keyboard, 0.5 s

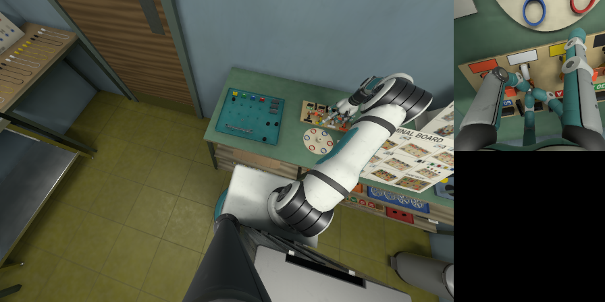R 647 783 518, -3 100 0, -12 -1 99, 9, tips 0 -12 132, 95 -31 143, 8 10 131, -8 11 132, -89 -29 145. Base. Camera 818, 0 93 36, 100 0 0

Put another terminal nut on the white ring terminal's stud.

> a1 thumb 0 -5 3 index -4 2 3 middle 3 5 3 ring -3 3 3
